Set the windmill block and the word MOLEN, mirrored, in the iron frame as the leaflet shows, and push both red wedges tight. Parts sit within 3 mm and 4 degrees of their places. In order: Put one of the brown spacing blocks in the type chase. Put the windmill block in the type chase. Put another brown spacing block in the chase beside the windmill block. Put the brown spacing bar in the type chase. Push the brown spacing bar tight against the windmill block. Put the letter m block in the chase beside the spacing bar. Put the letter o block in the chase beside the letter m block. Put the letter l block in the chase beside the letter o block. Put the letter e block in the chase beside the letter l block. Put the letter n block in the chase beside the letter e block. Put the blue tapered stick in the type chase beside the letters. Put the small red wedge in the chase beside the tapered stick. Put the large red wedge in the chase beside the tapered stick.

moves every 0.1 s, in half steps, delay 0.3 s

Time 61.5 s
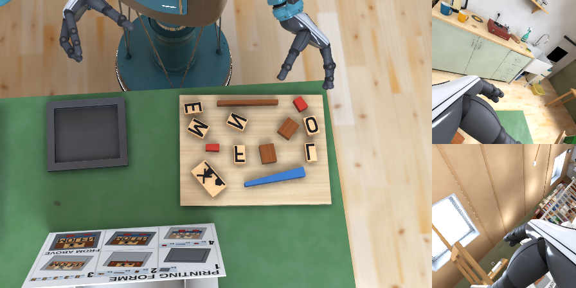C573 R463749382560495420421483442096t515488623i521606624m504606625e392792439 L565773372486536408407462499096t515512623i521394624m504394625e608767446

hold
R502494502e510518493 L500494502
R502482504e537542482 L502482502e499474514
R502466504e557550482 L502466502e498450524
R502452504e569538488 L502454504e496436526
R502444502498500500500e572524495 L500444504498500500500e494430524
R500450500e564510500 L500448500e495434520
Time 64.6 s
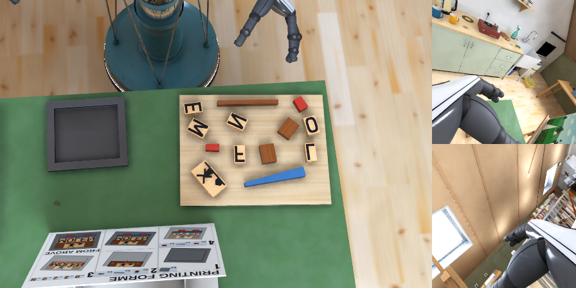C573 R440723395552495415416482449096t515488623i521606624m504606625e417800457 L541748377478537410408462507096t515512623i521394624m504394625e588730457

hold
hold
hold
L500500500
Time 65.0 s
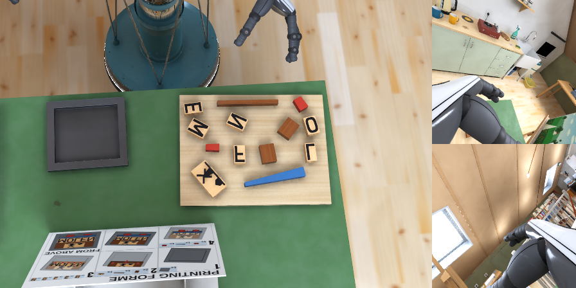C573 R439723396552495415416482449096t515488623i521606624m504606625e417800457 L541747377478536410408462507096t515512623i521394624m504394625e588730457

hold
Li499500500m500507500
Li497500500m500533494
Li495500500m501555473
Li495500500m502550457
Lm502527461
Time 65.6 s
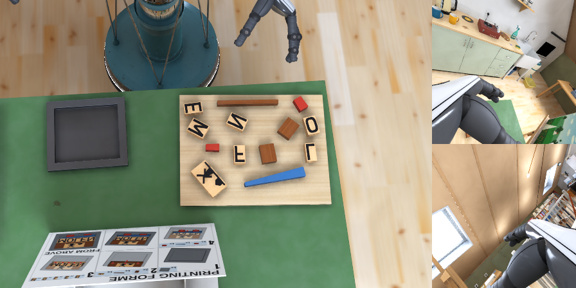C573 R439723396552495415416482449096t515488623i521606624m504606625e417800457 L541747377478537410408462507096t515512623i521394624m504395625e588730457

hold
Lm500503492
Lm500501495
Lm500500496
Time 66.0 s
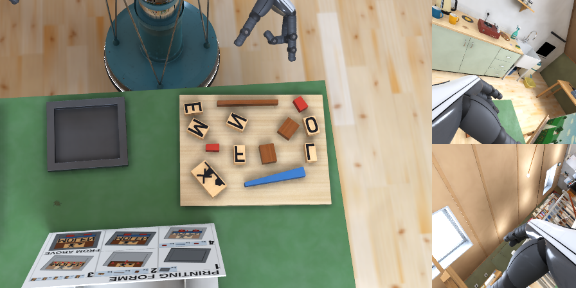C573 R439723396552495415416482449096t515488623i521606624m504606625e417800457 L541747377478537410408462507072t515512623i516395624m506455585e588730457

hold
hold
hold
hold
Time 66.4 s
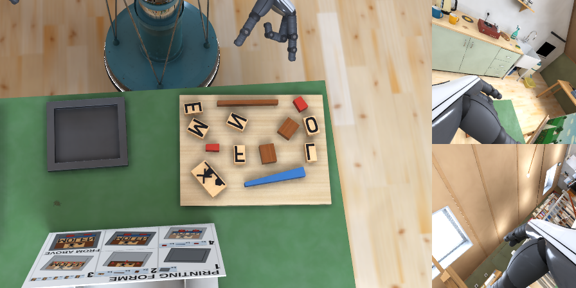C573 R439723396552495415416482449096t515488623i521606624m504606625e417800457 L541747377478537410408462507072t515512623i515395624m506457575e588730457

R472520493504504494500e460506505
R442542484510508490500e420510514
R425554482512510488500e405510521
R428554484512510488500e407506526
R440548490510510488500e417502528
R452538493508508492500e433498526
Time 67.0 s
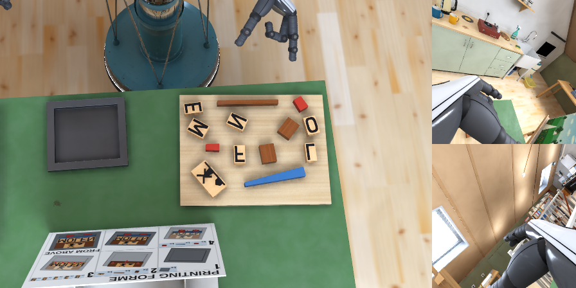C573 R433727394550496413414487451096t515488623i521606624m504606625e409801458 L541747377478536410408462507072t515512623i515395624m506456574e588730457

R472524497504504496500e460498517
R490508498502502498500
hold
hold
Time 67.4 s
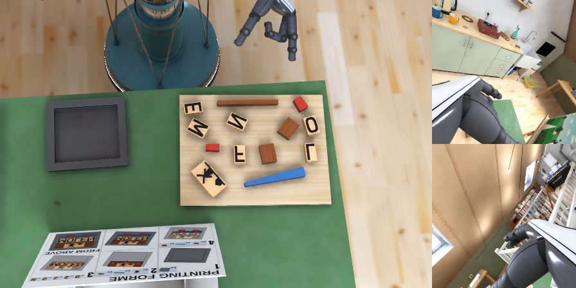C573 R421736391544498410410497456096t515488623i521606624m504606625e391802464 L541747377478536410408462507072t515512623i515395624m506456574e588730457

hold
hold
hold
hold
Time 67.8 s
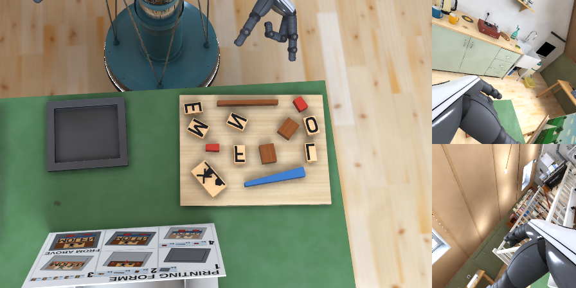C573 R419738391543498409409499458096t515488623i521606624m504606625e390802465 L541747377478536410408462507072t515512623i515395624m506456574e588730457

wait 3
L498502500500500502500
L492506498502504506500
L480514497506508514500
L468522493511514522500e506514490
L456530493515518530500e510520486
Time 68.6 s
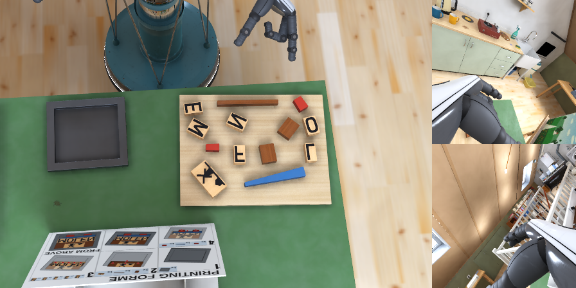C573 R419738391542498409409499458096t515488623i521606624m504606625e390802465 L540747377478536410408462507072t515512623i515395624m506456574e588730457

L444532495517522540500e512528482
L432530498519526550500e513534478
L418524502522528559500e515542474
L408512508524530569500e515550472
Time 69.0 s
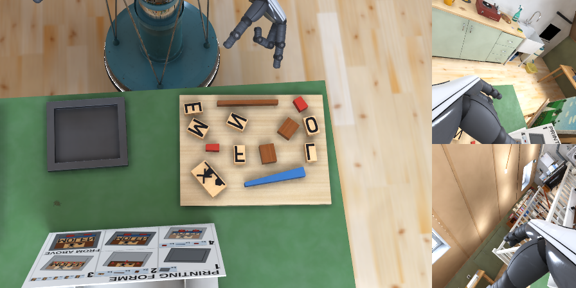C573 R419738391542498409409499458096t515488623i521606624m504606625e390802465 L533752376464538415416448512072t515512623i515395624m506456574e589733454

L404494515526530579500e515558470
L404468519528530589500e515566468
L414442518529528599500e513572468
L432416514531526609500e511582468
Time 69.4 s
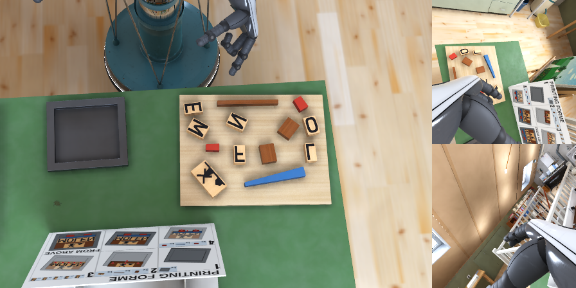C573 R419738391542498409409499458096t515488623i521606624m504606625e390802465 L515757377434528430448416515072t515512623i515395624m506456574e592741449

L462390503535520617500
L500374486539514623500
L541372465543508627500
L569400450553506621500e493588480
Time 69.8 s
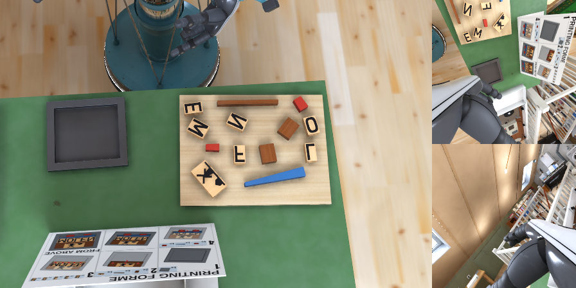C573 R419738391542498409409499458096t515488623i521606624m504606625e390802465 L496744381416485447519402499072t515512623i515395624m506456574e594755442

L578440442563510608500e494580488
L586474432569510600500e490574490
L594502419573508596500e490572496
L600534409578506592500
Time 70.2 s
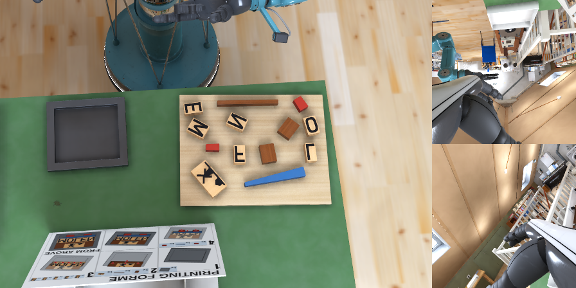C573 R419738391542499409409499458096t515488623i521606624m504606625e390802465 L503717375449440438586458470072t515512623i515395624m506456574e594772437

L600568405582504588500
L592598408584504584500
L580626414586504580500e484564510
L564648428588506574500e482564512
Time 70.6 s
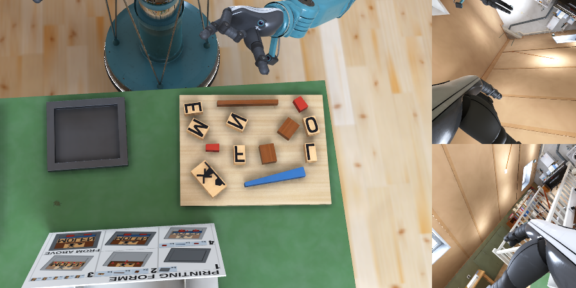C573 R419738391542498409409499458096t515488623i521606624m504606625e390802465 L524717357484458411584542465072t515512623i515395624m506456574e592787436

L543662447588508568500e482560514
L523666469586510564500e482556518
L508664490582512560500e485552522
L510666502579508552500e485548524
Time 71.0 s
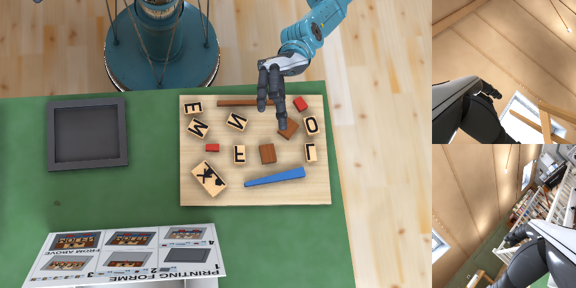C573 R419738391542498409409499458096t515488623i521606624m504606625e390802465 L542745339490514401542591508072t515512623i515395624m506456574e589800439

L536676507579498542500e481550527
L558680514577492534500e479548529
L559672528571492526500e481544529
L547654541563494522500e483538526
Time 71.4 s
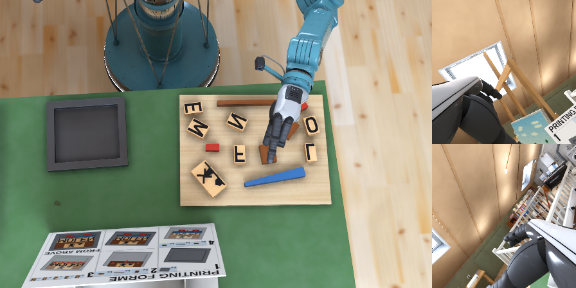C573 R419738391542498409409499458096t515488623i521606624m504606625e390802465 L545778336469555422508583555072t515512623i515395624m506456574e585812443

L533632547555496521500e483532524
L521610549547500519500e485526522
L511588550538502517500e486522518
L505568542530502515500e490518516
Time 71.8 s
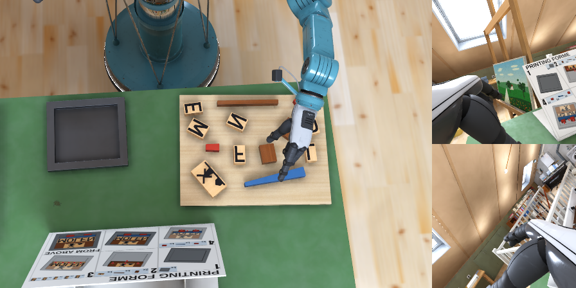C573 R419738391543498409409499458096t515488623i521606624m504606625e390802465 L555816342455578457488542590072t515512623i515395624m506456574e581822449

L503548532522502511500e492512512
L503530522514502508500e494506508
L500514512
L500504504502500500500
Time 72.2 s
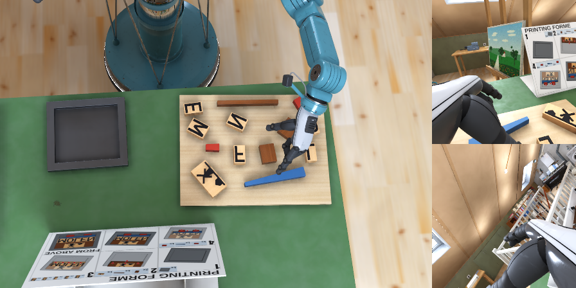C573 R419738391542498409409499458096t515488623i521606624m504606625e390802465 L558840354442580485485507599072t515512623i515395624m506456574e578827454

hold
hold
hold
hold
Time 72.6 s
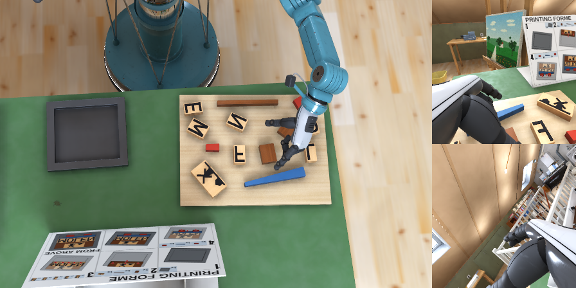C573 R419738391542498409409499458096t515488623i521606624m504606625e390802465 L558844358439579491485500599072t515512623i515395624m506456574e577828455

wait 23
L500506500i500502501
L500530502t500494502i500512502
L500554502t500489501i500517501
L502562504500498500500t500489501
L502552502t500489500i500503500
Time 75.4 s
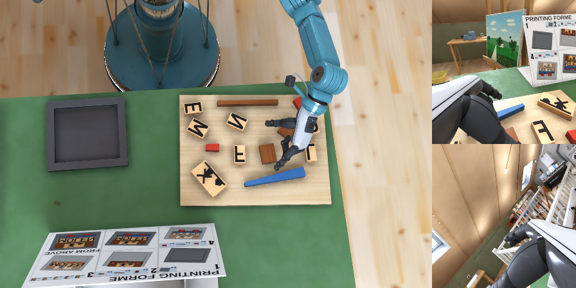C573 R419738391542498409409499458096t515488623i521606624m504606625e390802465 L559844358439579491485500599071t515512623i515395624m506456574e577828455

L500532502t500498500i500504500
Lt500487501i501516500m500500498
Lt500496500i500501500m500500499
Lm500500501
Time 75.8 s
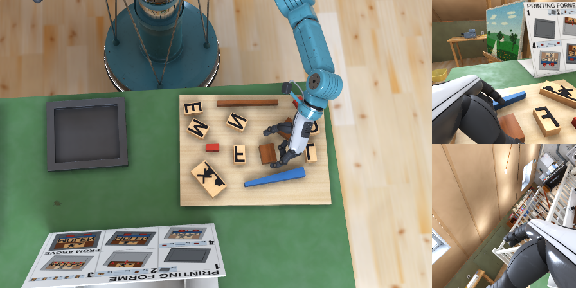C573 R419738391542498409409499458096t515488623i521606624m504606625e390802465 L559857358439579490484500599050t515498625i515410625m506456574e574831457

Lt500503499i500495500m500500501
L502502500
L502508500502500500500t500494500i500509500m500500499
L500522500t500498500i500501500m501500500
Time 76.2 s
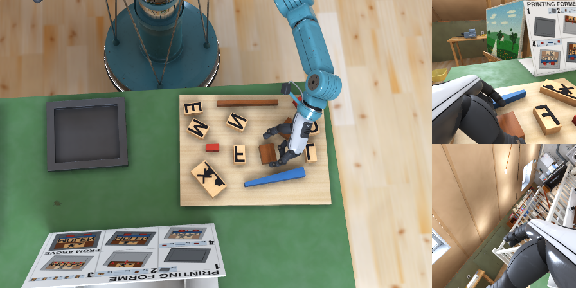C573 R419738391542498409409499458096t515488623i521606624m504606625e390802465 L559857358439579490484500599042t515493625i515415626m506457574e574831457

L500534500t500492500i500505500m500500499
L500530500t499500500i500496500m500500501
L500514500t500501500
L500504500
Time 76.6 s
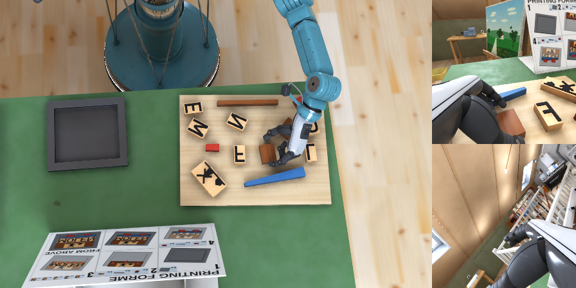C573 R419738391542498409409499458096t515488623i521606624m504606625e390802465 L559861358439579491484499599039t515491625i515418626m507456574e573832457

hold
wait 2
Lt500495500i500504500
hold
Li500504500
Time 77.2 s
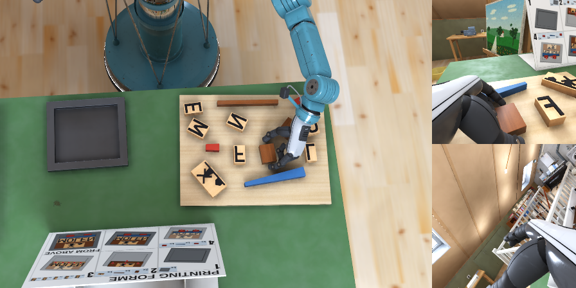C573 R419738391542498409409499458096t515488623i521606624m504606625e390802465 L559864358439579491484499599040t515491624i515415626m506456575e572832457

Lt500496500i500505500
Li500505500
Lt500497500i500505500
Lt500501500i500501500
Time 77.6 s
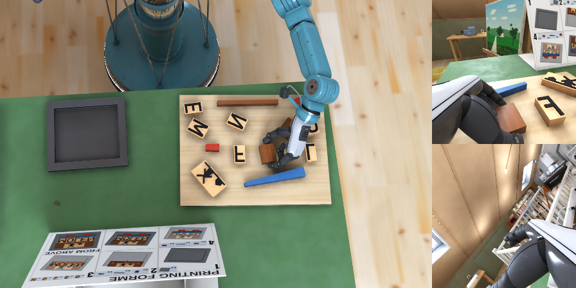C573 R419738391542498409409499458096t515488623i521606624m504606625e390802465 L559863358439579491484499599033t515487625i515419626m506456575e572832457

Lt500495499i500505499m500500499
Lt501490498i501510498m500500497
Lt501486498i501513498
Lm500500497
Lt500486498i501513498m500500497
Lm500500497
Lm500500497
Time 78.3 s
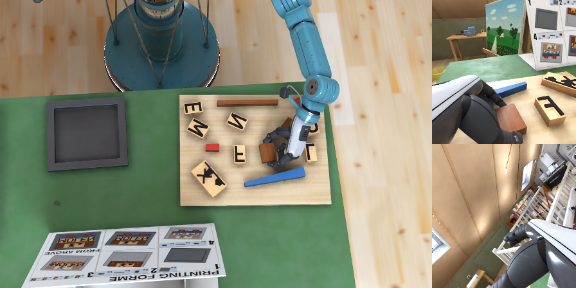C573 R419738391542498409409499458096t515488623i521606624m504606625e390802465 L559864358439579491484499599029t515484624i515424625m506456572e572832457

hold
L500486500t501487498m500500497
L500462500
L488444500494498496500m500500497
L464440503486494490500
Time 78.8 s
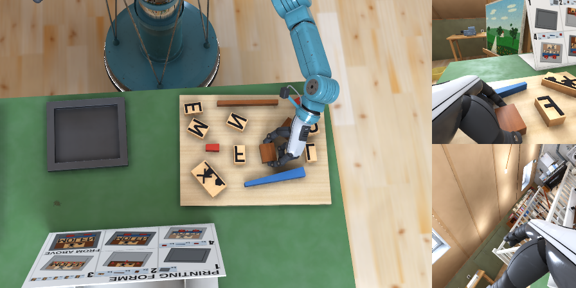C573 R419738391542498409409499458096t515488623i521606624m504606625e390802465 L559863358439579491484499599028t515484624i515424625m506456568e572832457

L434450508476492485500m500499498
L404462511465490481500
L386470509464488483500
L380476507468490487500e405554527
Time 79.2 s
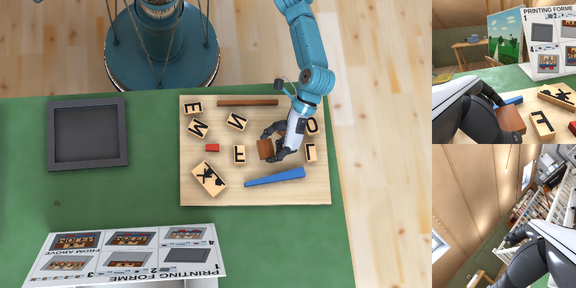C573 R419738391542498409409499458096t515488623i521606624m504606625e390802465 L554852358444581483482507598028t515484624i515424625m506456565e573832459

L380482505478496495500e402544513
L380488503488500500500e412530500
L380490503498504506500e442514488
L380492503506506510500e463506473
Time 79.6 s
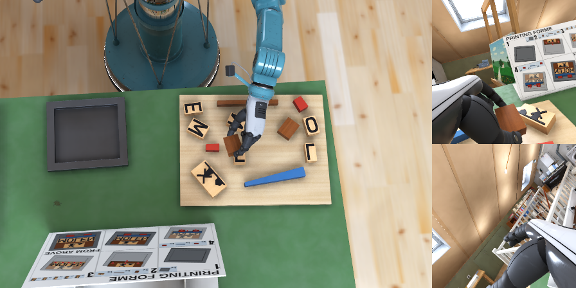C573 R419738391542498409409499458096t515488623i521606624m504606625e390802465 L530846359455580460477533592029t515484624i515424625m506455564e559842467

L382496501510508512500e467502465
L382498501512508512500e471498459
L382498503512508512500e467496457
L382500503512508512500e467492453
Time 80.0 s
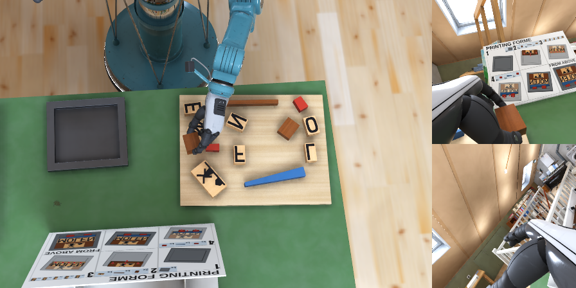C573 R419738391542498409409499458096t515488623i521606624m504606625e390802465 L504844360451578461478532592029t515484624i515424625m506455564e544847464

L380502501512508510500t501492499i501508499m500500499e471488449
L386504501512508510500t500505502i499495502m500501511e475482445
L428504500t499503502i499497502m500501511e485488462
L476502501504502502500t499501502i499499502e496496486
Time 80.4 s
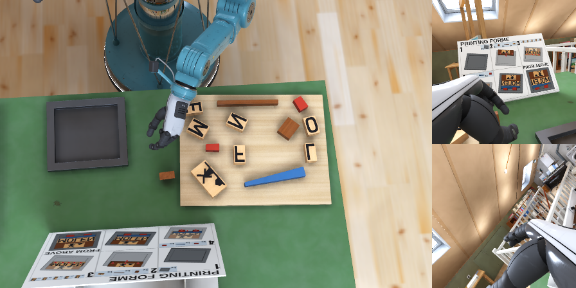C573 R419738391542498409409499458096t515488623i521606624m504606625e390802465 L482844360443576470480523595011t516472622i516436623m506455564e537846455

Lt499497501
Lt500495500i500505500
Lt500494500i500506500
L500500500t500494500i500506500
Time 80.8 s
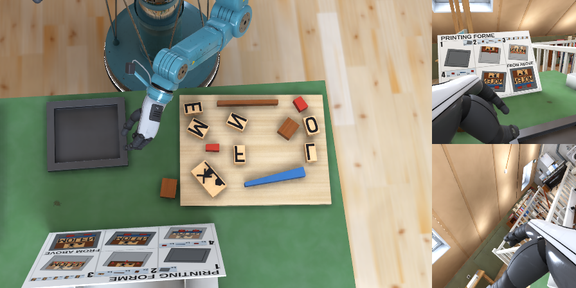C573 R419738391542498409409499458096t515488623i521606624m504606625e390802465 L466844361439576477483516597012t515473624i515435626m506457574e533843447

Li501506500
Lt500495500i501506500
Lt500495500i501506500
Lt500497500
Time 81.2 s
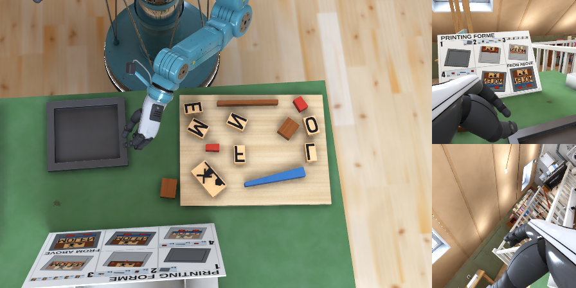C573 R419738391542498409409499458096t515488623i521606624m504606625e390802465 L466844361439576477483516597004t515467625i516441626m506456574e533843447

L512494488502502500500t500506500i499492499
L529486469506508500500t500512500i498484500
L549494447508512498500t500517500i498478500
L562514432510516498500t500518500i499481500
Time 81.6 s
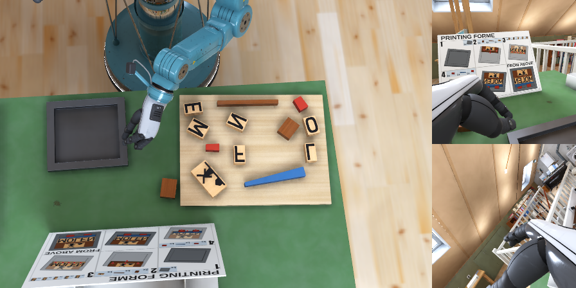C573 R419738391542498409409499458096t515488623i521606624m504606625e390802465 L466844361439576477483516597000t515462625i517447626m506456574e533843447

L570530426512518500500t500518500i500482500
L572538426512518500500t500515499i500486499
L566542430510516498500
L558546440510512498500t500505500
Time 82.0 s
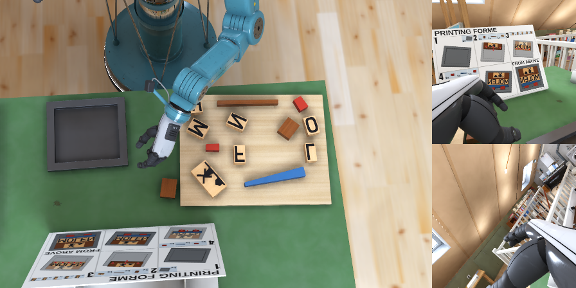C573 R419738391542498409409499458096t515488623i521606624m504606625e390802465 L475844351438578486491511599022t515479625i515426626m506456574e541838438

L543546455508508500500
L529546471504506500500
L516534486
L506516494
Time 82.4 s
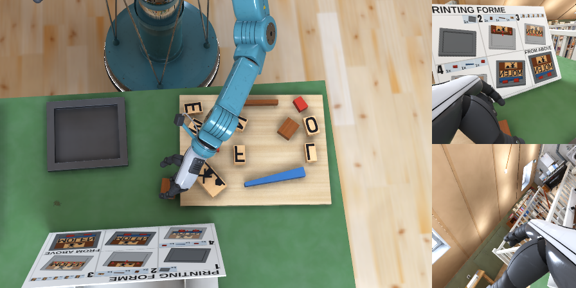C573 R419738391542498409409499458096t515488623i521606624m504606625e390802465 L490855336438579501504501600044t515494624i515413625m506456574e547829428

L500504500500500498500
hold
L500500500i500502501
L500502504500504500500t500495500i500506501
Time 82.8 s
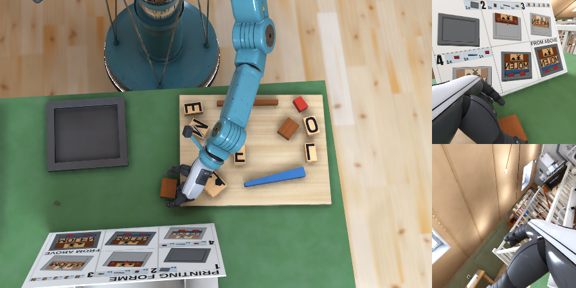C573 R419738391542498409409499458096t515488623i521606624m504606625e390802465 L493860333438579504506500600044t515494625i515413625m506456574e546827425

L498504510500510500500t500496500i500505500
L498516510
L500532504500504500500t500497500i500504500
L500534502t500497500i500505500
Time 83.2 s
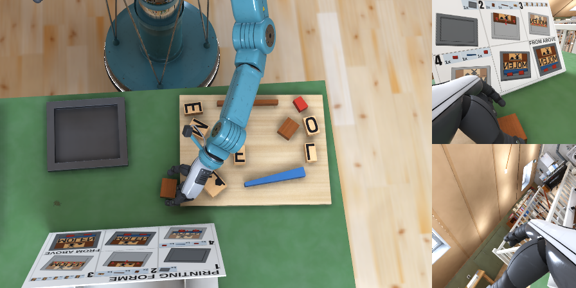C573 R419738391542498409409499458096t515488623i521606624m504606625e390802465 L493861334439579505508500600040t515492625i515416626m506456574e546826425

L500520500t500497500i500505500
L500508500t500497500i500505500
Lt500496500i500505500
Lt500496500i500502500
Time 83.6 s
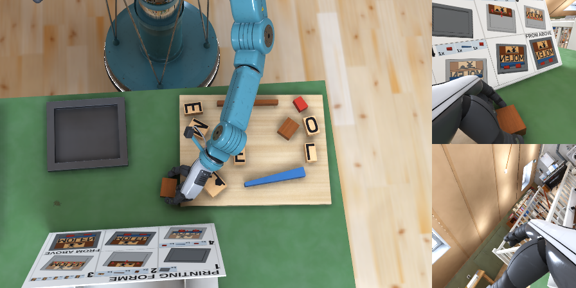C573 R419738391542498409409499458096t515488623i521606624m504606625e390802465 L493866335439579507512500599034t515488625i515421626m506456574e545827425

Lt500498500i500504500
Lt501493499i501509499m500500498
Lt501488498i502514497m500500497
Lt501487498m500500497
L500492500t501485498i502514497m500500497
L500478500t501484498i501513498m500500497
L488458504m500500497
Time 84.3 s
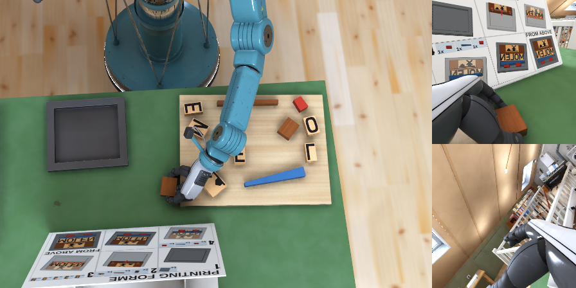C573 R419738391542498409409499458096t515488623i521606624m504606625e390802465 L493867335439579507511500599030t515486624i515426626m506456573e545827425

L468440513500498500500m500500497
L439436524502494500500
L409446536502492500500t501486498i501515497m500500497
L391458543500492500500
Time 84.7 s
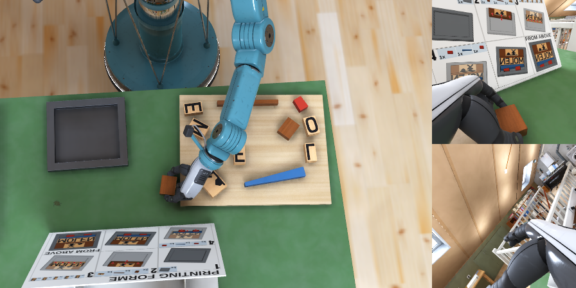C573 R419738391542498409409499458096t515488623i521606624m504606625e390802465 L492862335439579507511500599029t515485624i515426625m506456569e546827425

L383468545500490500500i502515497m500500497
L381476547500490500500
L381484547500490502500
L381490547500490502500m500499499e422508512
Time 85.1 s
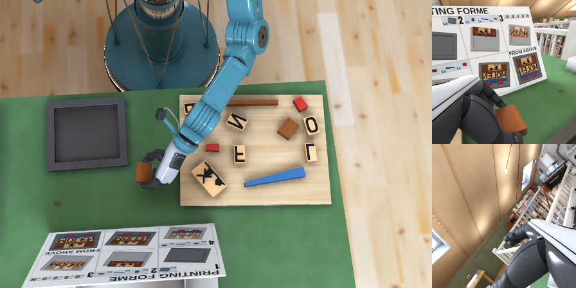C573 R419738391542498409409499458096t515488623i521606624m504606625e390802465 L478851341439579505507499600029t515485624i515426625m506456566e540829426

L379498547500490500500e440494498
L385510545500492500500e454482485
L397520541500492500500e458478483
L421532532500494500500e462486493
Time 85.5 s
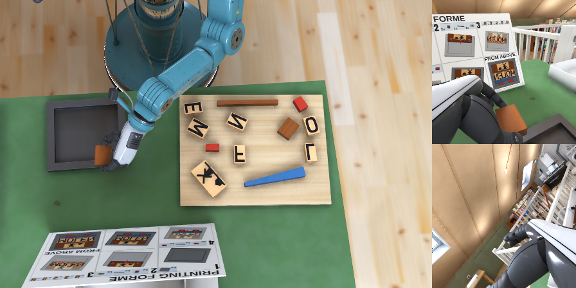C573 R419738391542498409409499458096t515488623i521606624m504606625e390802465 L449847352438579499498499600029t515485624i515426625m506456563e524833429

L449546521500496500500e470500507
L474538511
L490518504
hold
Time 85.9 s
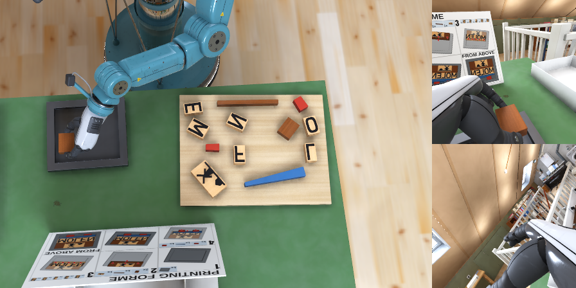C573 R419738391542498409409499458096t515488623i521606624m504606625e390802465 L427851360439579496492500600030t515485624i515426625m506455563e515829426

hold
L502502500
L502514502498498500500
L500528504
L498534504
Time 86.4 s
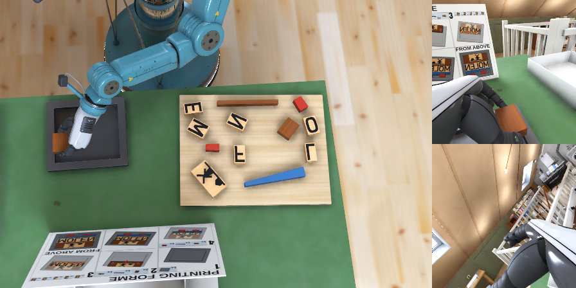C573 R419738391542498409409499458096t515488623i521606624m504606625e390802465 L424856361439579495492500600030t515485624i515426625m506455563e512830428

L500534502
L500532500
L500526500
L500516500
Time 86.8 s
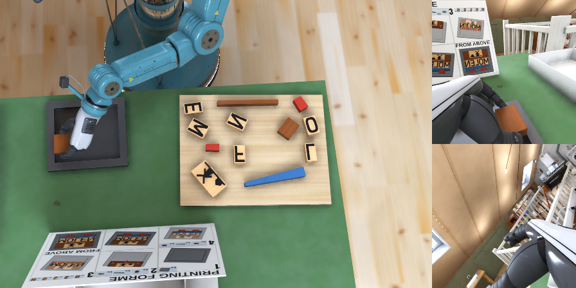C573 R419738391542498409409499458096t515488623i521606624m504606625e390802465 L424860362439579494491500600030t515485624i515426625m506455563e512831429

L500510500
hold
hold
hold
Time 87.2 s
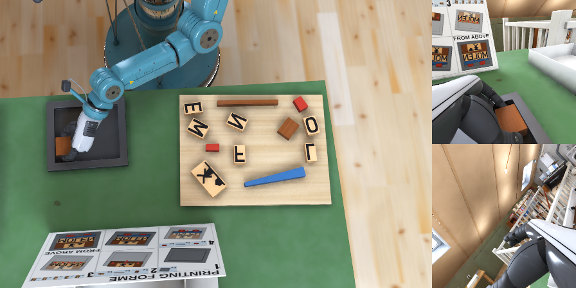C573 R419738391542498409409499458096t515488623i521606624m504606625e390802465 L424866362439579494491500600030t515485624i515426625m506455563e512832431

L502504500t500493499i500507499
Lt500499500i500500501
L500504500t500501500i500499500
Lt500501500i500499500
Lt500502500i500498499
L500494502t500503500i500498500
